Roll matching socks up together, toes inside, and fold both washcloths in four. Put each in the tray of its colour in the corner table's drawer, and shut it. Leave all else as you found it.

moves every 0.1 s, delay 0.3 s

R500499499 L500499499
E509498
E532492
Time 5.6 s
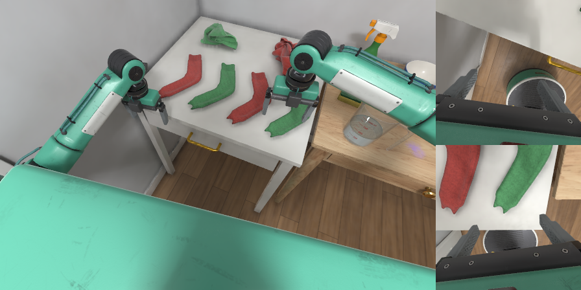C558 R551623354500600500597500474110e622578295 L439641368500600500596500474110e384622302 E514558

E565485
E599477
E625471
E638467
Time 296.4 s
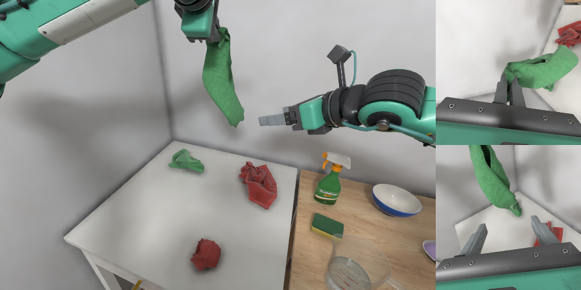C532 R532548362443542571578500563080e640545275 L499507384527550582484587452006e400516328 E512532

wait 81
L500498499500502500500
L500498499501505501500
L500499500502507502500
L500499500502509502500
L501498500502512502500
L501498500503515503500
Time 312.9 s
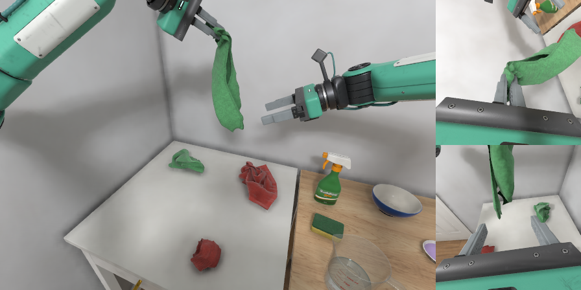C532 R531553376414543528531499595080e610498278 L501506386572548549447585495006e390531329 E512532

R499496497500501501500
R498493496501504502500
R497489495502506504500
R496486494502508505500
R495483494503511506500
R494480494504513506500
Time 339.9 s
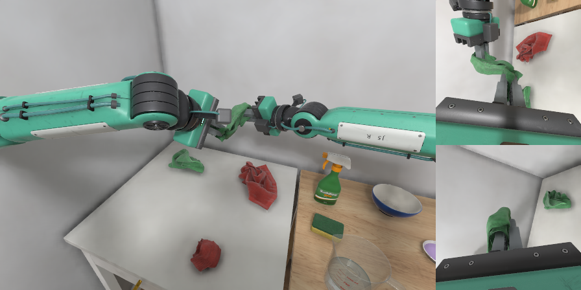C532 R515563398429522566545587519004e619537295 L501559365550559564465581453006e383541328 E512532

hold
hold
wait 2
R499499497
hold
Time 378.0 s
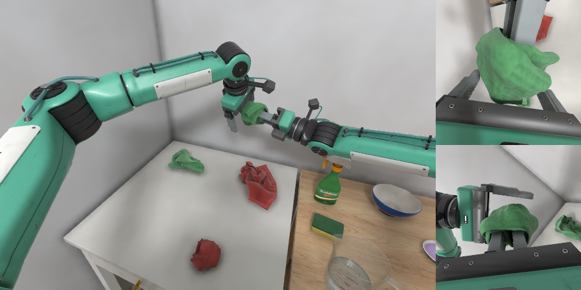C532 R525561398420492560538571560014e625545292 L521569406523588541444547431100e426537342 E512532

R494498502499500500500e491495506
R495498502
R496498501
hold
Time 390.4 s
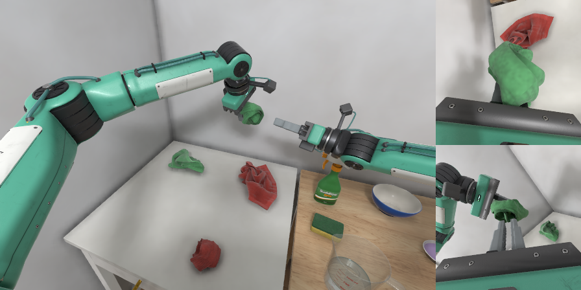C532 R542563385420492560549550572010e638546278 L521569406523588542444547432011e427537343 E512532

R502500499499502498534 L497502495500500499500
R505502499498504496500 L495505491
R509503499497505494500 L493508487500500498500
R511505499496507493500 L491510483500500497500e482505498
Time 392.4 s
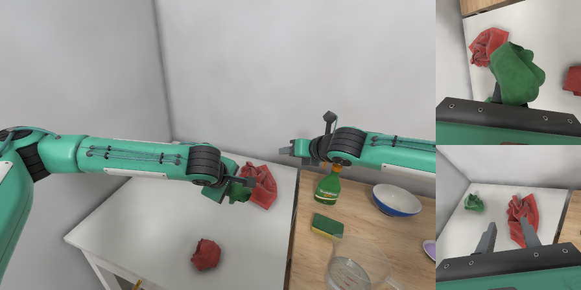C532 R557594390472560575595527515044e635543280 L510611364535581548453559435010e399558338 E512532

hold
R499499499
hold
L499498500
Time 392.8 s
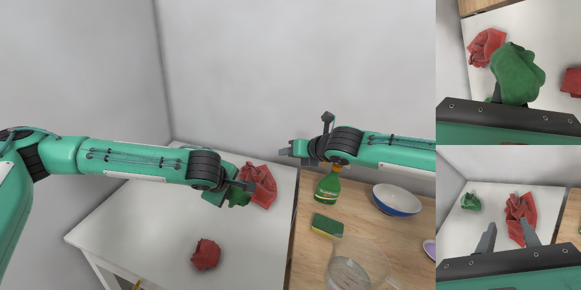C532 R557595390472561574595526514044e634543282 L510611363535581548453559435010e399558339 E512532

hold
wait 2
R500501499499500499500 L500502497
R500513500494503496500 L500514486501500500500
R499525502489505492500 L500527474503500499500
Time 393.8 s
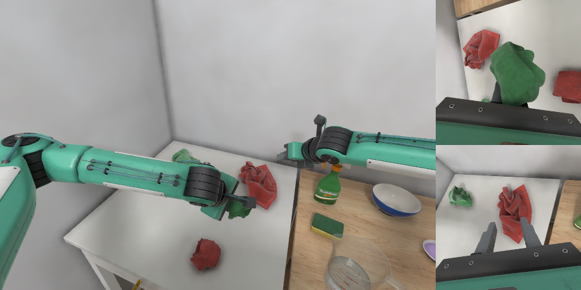C532 R557602391480571568598520507044e630542285 L510619357536579550453561436010e399562339 E512532

R492528500483498494500 L504521477502499499500
R492528501483497494500 L504520477
R492527501483498495500 L504519477501500499500
R492527501483498495500e466517522 L504519477502500499500e511520500
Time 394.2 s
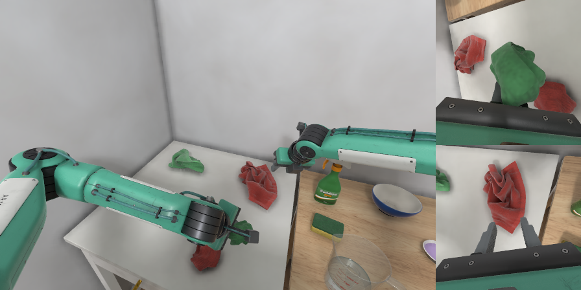C532 R554615392488587549599512503044e620542295 L511630346537577552454563438010e402571339 E512532

R492526500483498495500e463518522 L504520476502500499500e513519500
R492526500483498495500 L505519477502499498500
R494522500486498495500 L504517480
R495518500488498496500 L503514484
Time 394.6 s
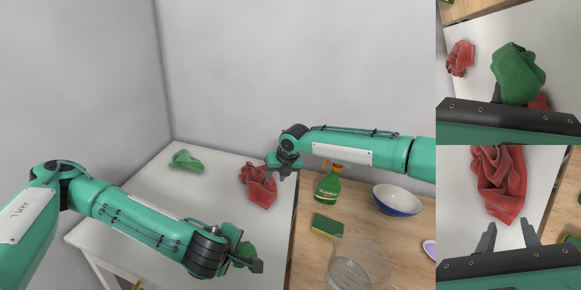C532 R551627393493597525600506504044e608548304 L513638336537576553456565438010e407580339 E512532

R496512499491499497500 L502510487
R497509499494500498500 L502506490501500500500
R499504499 L501503494
R500501499499500499500
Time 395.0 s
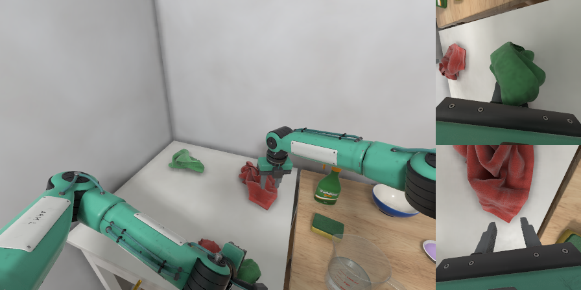C532 R548636394499600504600501506044e594556311 L514646329538575554457566439010e412588339 E512532

hold
hold
hold
hold
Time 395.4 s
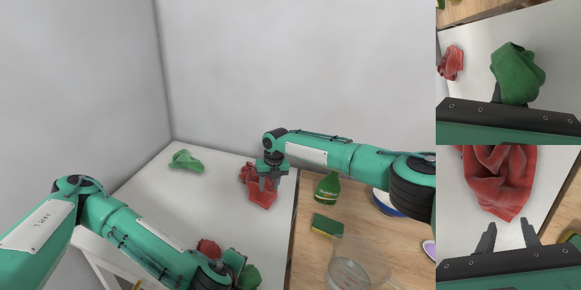C532 R548638394500600500600500506044e589559313 L515647327538575555457567439010e413591339 E512532

L501499499
R501499498
hold
R501499499
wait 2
E500508
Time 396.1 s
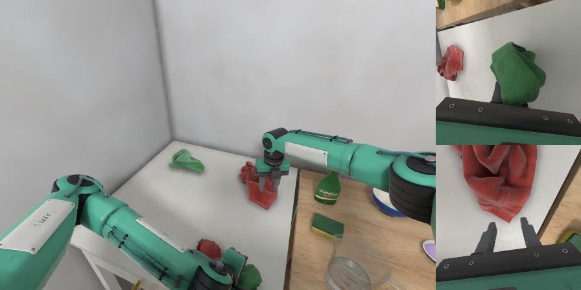C532 R548638394501600500600499506044e589559313 L515647327538575555457567439010e414590339 E512532

E500531
E500559
E500576
E500570
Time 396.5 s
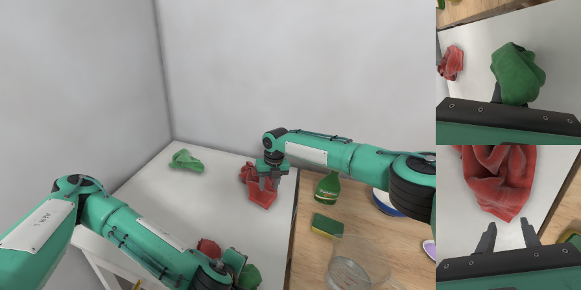C532 R548638394501600500600499506044e589559313 L515647327538575555457567439010e414590339 E512532

E500546
hold
hold
hold
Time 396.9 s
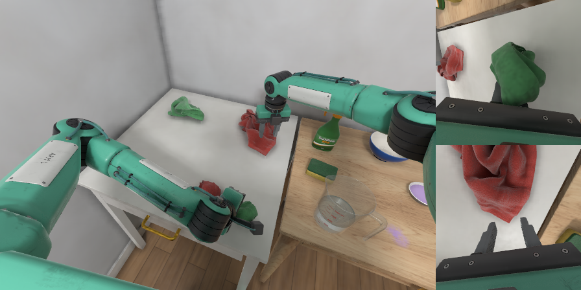C547 R548633397501600500600499506044e589554316 L515642330538575555457567439010e414585342 E512547

hold
hold
hold
R500501499 L500501498
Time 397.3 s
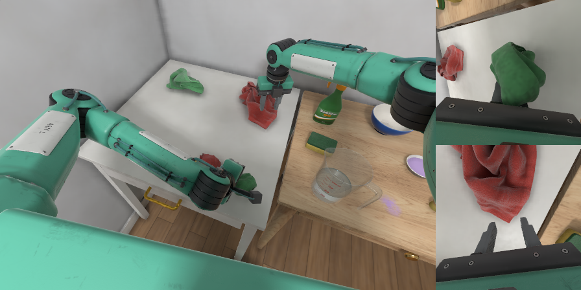C552 R548632398501600500600499506044e589552318 L515640331538575555457567439010e414584343 E512552

R500504499 L499502497
R499507498 L498504496500500499500
R499509499501501501500 L498505496
R500510499 L498505495
R500510499 L498505495
R500510499500501500500 L497505495
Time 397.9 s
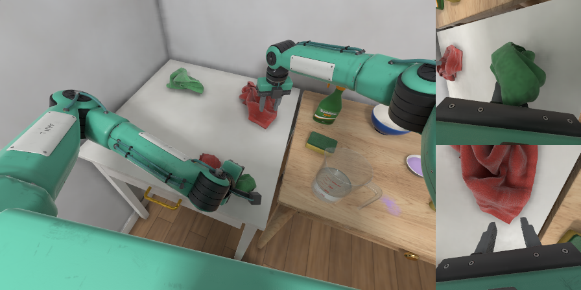C552 R548634398500600499600500506044e589554318 L514642331538574555457567439010e413585343 E512552

R499510499e493506501 L496505494
R500510499 L496505493
R500509499 L496505493
R500510499 L496505493
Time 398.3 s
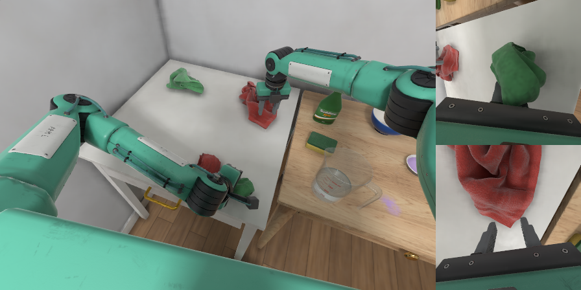C552 R548638398500600500600500505044e589557318 L513644329539574555457567439010e412587342 E512552

R499510499 L496504493
R499508499 L496503494
R500505499 L497502496
L499501497
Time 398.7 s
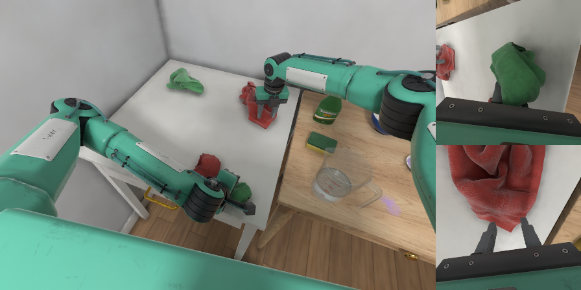C552 R548643398500600500600500505044e587559318 L512647326539574555457567439010e412589341 E512552

hold
hold
hold
L500498499500500499526
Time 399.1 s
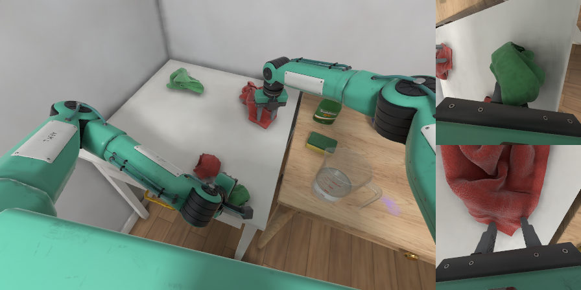C552 R548646398500600500600500505044e586561318 L510648325539574555457567439010e411590340 E512552

L500497499e500495502
L500496500501500500500e501495503
L499499497
hold
L498499498
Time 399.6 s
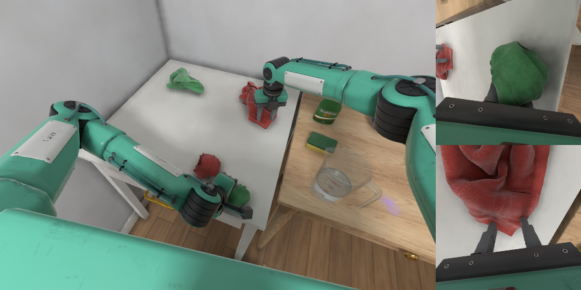C552 R548646398500600500600500504044e586561318 L511647325540573555458568440032e411589340 E512552

L497498500
L495498502
L493498504
L490498506
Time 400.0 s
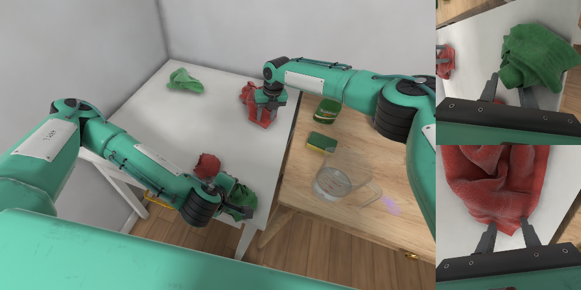C552 R548646398500600500600500504044e587561318 L510646325539574555458568440036e411589341 E512552

L489497507
L489497507
L493497504
L498498501
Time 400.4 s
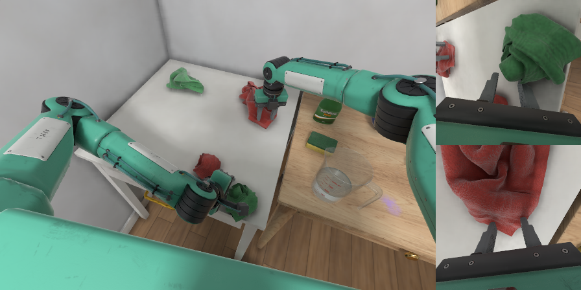C552 R548646398500600500600500504044e586561318 L507646327539574555458567440036e407587340 E512552

hold
hold
hold
hold
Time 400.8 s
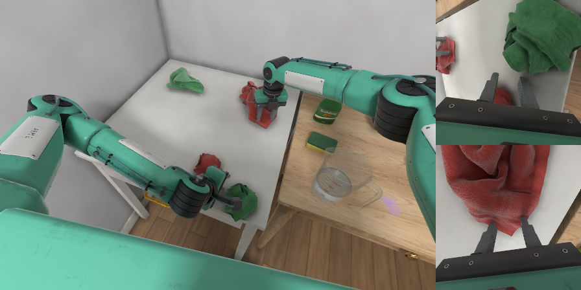C552 R548646398500600500600500504044e587561318 L504645329539574555458567440036e403585339 E512552

hold
L499495499500500500540
L498489500500500500540
L496483501500500500540
L495479501500500500524
L494473502499500500500e492476503
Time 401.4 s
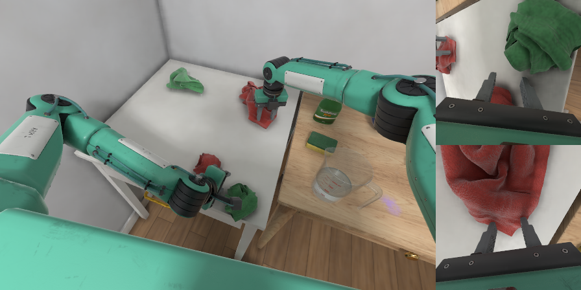C552 R548646398500600500600500504044e586561318 L504644329539574555458567440055e402584339 E512552

L492469505e488472502
L491468508498498499500
L489470511496497498500
L488470512496497497500
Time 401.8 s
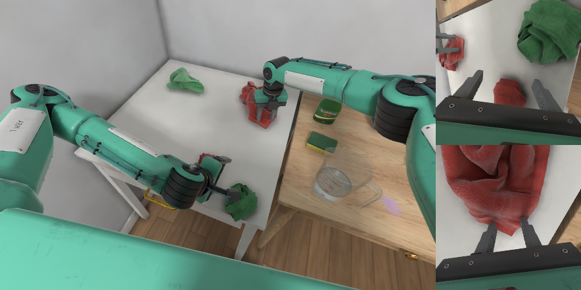C552 R548646398500600500600500504044e587561318 L502634331539574554458567439090e399578340 E512552

L488471512497497497500
L490474511497497497500
L492478509497497498500
L494484506498498499500
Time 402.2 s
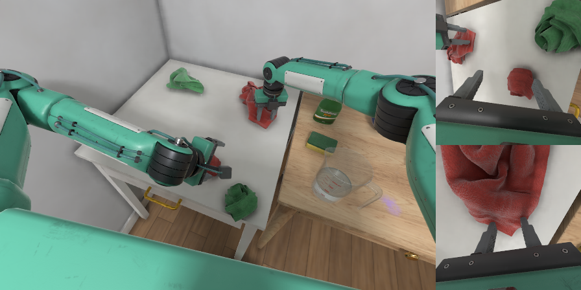C552 R548646398500600500600500504044e587561318 L497621336539576552462565434090e391567338 E512552

L496489504499499499500
L498494502
L500497500
hold
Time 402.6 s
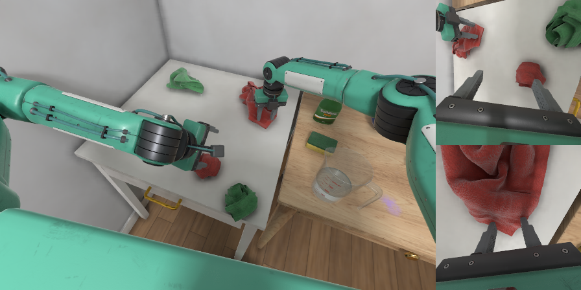C552 R548646398500600500600500504044e587561318 L493613339540576551466564431090e383561334 E512552

hold
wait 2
R500503499
R500507499
R500506498
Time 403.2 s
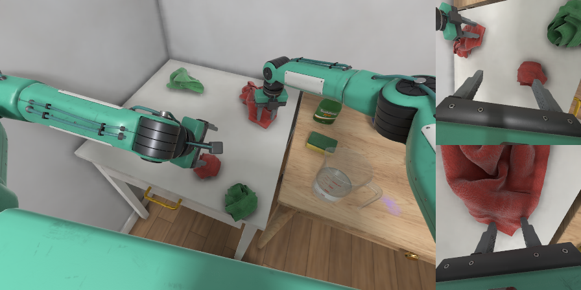C552 R548646398500600500600500504044e587561318 L493612340540576550467563430090e382560334 E512552

hold
hold
hold
R501499499
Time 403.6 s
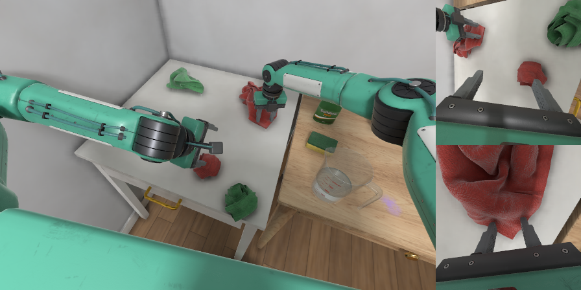C552 R547648398500600500600500505044e586562318 L493612340540576550467563430090e382560334 E512552

R501500499
R500502499
R500502499
R501502498
R501502498
R501503499
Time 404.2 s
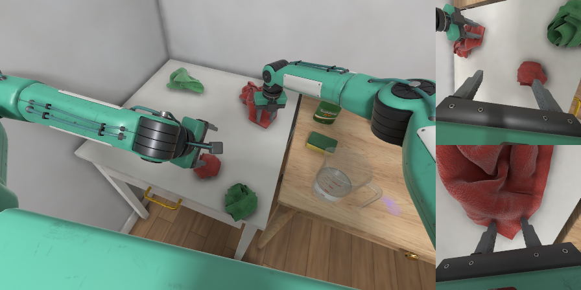C552 R548649398500600500600500504044e586563318 L493612340540576550467563430090e382560334 E512552

R501503499
R501503498
hold
hold
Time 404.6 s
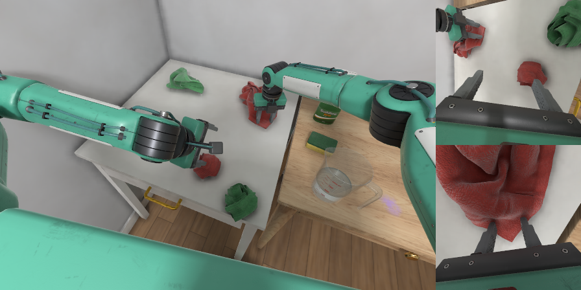C552 R548650399500600500600500504044e585564318 L493612340540576550467563430090e382560334 E512552

hold
R501503498
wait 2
R501503498500500500495
hold
R501502498500500500495
R501502498500500500495
R501503498500500500495
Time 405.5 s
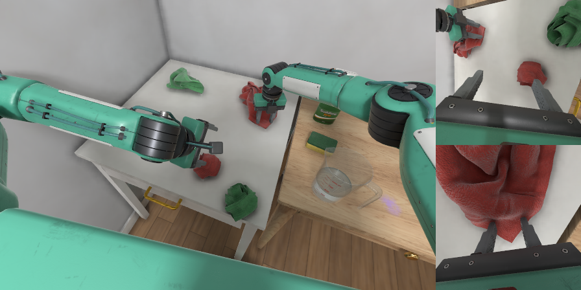C552 R548650399500600500600500504041e586564318 L493612340540576551467564430090e382560334 E512552

R501503498500500500495
R501503498500500500495
R501502498500500500495
R501502498500500500495
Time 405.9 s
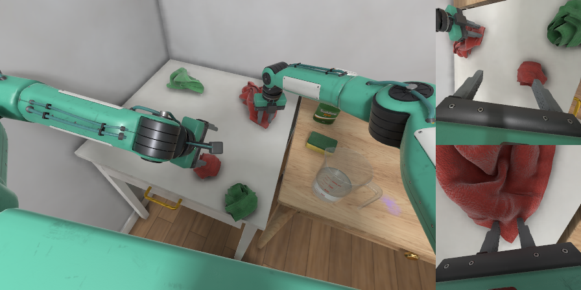C552 R548650399500600501600500504031e586564318 L493612340540576551467564430090e382560334 E512552

R500503498499500500495
R500503498499500500495
R501503498500500500495
R501503498500500500495
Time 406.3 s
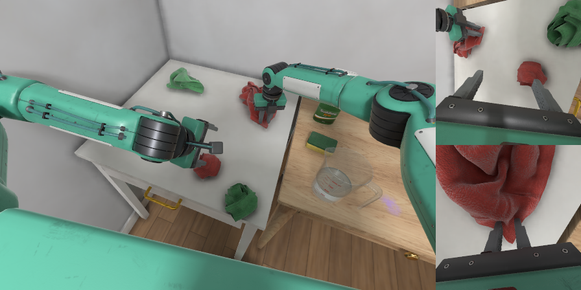C552 R548650399500600501600500504022e586564318 L493612340540576550467564430090e382560334 E512552

hold
R501502498500500500496
hold
R501503498500500500497
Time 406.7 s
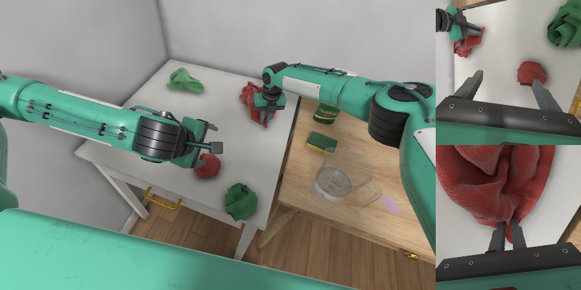C552 R548650399499600500600501504013e585564318 L493612340540576551467564430090e382560334 E512552

hold
hold
hold
R501503498500500500497
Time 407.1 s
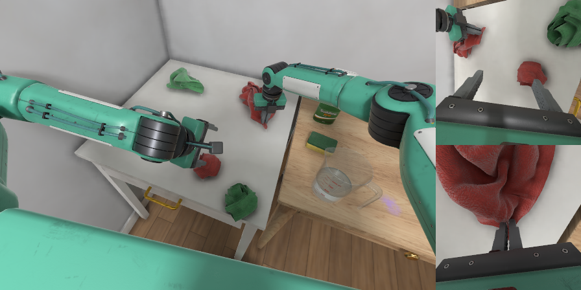C552 R548650399499600501600501504004e586564318 L493612340540576551467564430090e382560334 E512552

hold
hold
R501503498500499500504
hold
hold
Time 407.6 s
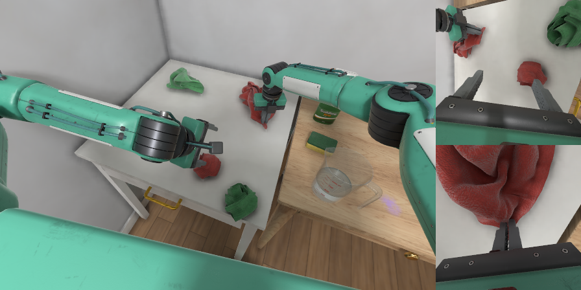C552 R548650399499600501600501504003e586564318 L493612340540576551467564430090e382560334 E512552

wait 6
R501502498
hold
hold
R501497498 L502497502499498499500
R500490498 L503495505499496497500
R500481498 L504493508499493496500
R499473498500501499500 L505491510498491495500e505496504
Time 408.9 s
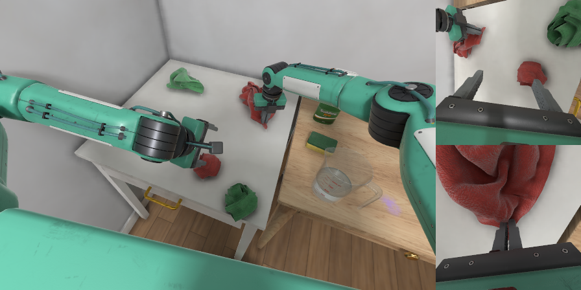C552 R548650399499600501600501505004e586564318 L493612340540576550467564430090e382560334 E512552

R498465498e501482501 L507487514497488493500
R498460498e502479500 L508485517497486491500
R498457498e502476499 L509485518497486491500
R498458498e500479500 L508487518497486491500
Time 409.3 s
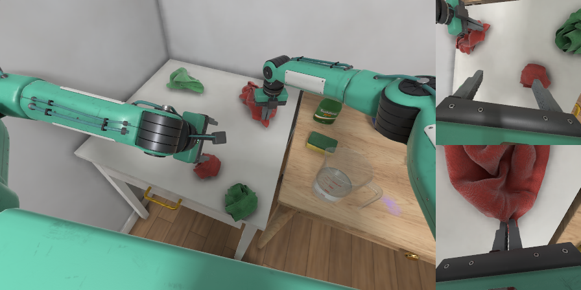C552 R547643398500600501600500504004e588560318 L494609343540576552477563426090e383559334 E512552

R498457499500501500500e499478499 L508487518497486490500
R497455499501501500500 L507487517498487490500
R496454500503500500500 L506489516499488489500
R496453501504500500500 L506491515500488488500
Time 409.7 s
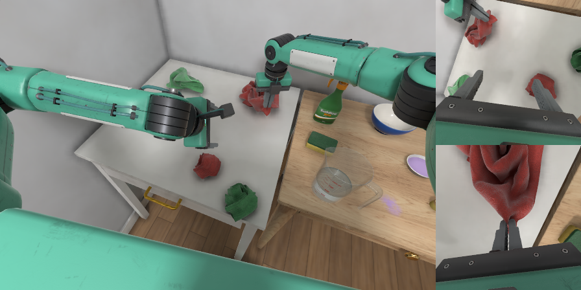C552 R546626398500600501600500504004e589549317 L498603351538573556501561420090e386558336 E512552

R496454501505500500500e500477497 L506493514500488488500
R495453502505500501500e498474496 L505493513500489488500
R495453502506500501500 L505493513500490488500
R495453502506500500500 L504494513500490488500
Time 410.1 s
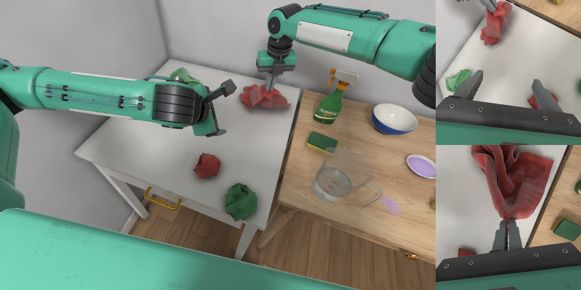C552 R544607399501600504600499503004e591539316 L500599359539569562526556421090e388561337 E512552

R495453502506500500500 L505493513500489488500
R495453502505500500500 L505493512500489488500
R495453502506500501500e494479495 L504493512501490487500
R495453503507500501500e493478494 L503494511500490487500
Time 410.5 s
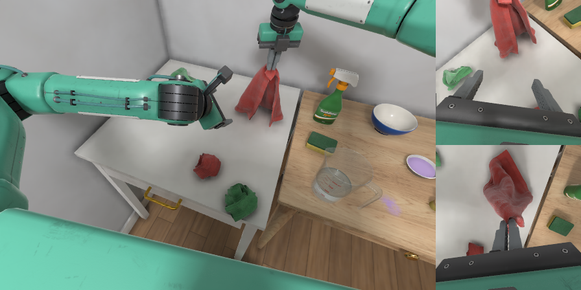C552 R542588400500599512600499503004e591528313 L502597365540562567547549427090e389565337 E512552

R495452503508500500500e493480494 L503494510500490487500
R495452503508500500500e493482495 L504494508500491486500
R495453504509500501500e493482495 L504495507500491485500
R494453504509500501500e491482494 L503495507499491485500
